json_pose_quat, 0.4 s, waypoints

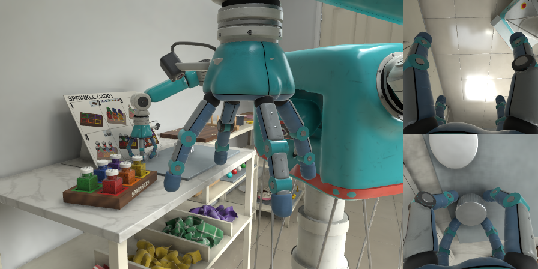R 421 -554 28, 0 1 -100, 12 99 1, 51, tips 0 -32 123, 32 0 123, 0 32 123, -32 0 123. L 394 372 240, 0 0 -100, 0 -100 0, 126, tips 0 73 123, 73 0 123, 0 -73 123, -73 0 123. Base. Camera 515 646 335, -27 -95 -18, -96 27 1
{"right": {"position": [0.421, -0.554, 0.028], "rotation": [0.002, -0.061, -0.998, -0.003], "gripper": 0.051, "thumb": [0.000, -0.032, 0.123], "index": [0.032, 0.000, 0.123], "middle": [0.000, 0.032, 0.123], "ring": [-0.032, 0.000, 0.123]}, "left": {"position": [0.394, 0.372, 0.240], "rotation": [0.000, 1.000, 0.000, -0.001], "gripper": 0.126, "thumb": [0.000, 0.073, 0.123], "index": [0.073, 0.000, 0.123], "middle": [0.000, -0.073, 0.123], "ring": [-0.073, 0.000, 0.123]}, "base": [0.000, 0.000, 0.000]}

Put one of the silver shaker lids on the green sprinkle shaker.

{"right": {"position": [0.421, -0.554, 0.030], "rotation": [0.002, -0.059, -0.998, -0.003], "gripper": 0.040, "thumb": [0.000, -0.027, 0.123], "index": [0.024, 0.000, 0.123], "middle": [0.000, 0.026, 0.123], "ring": [-0.024, 0.000, 0.123]}}
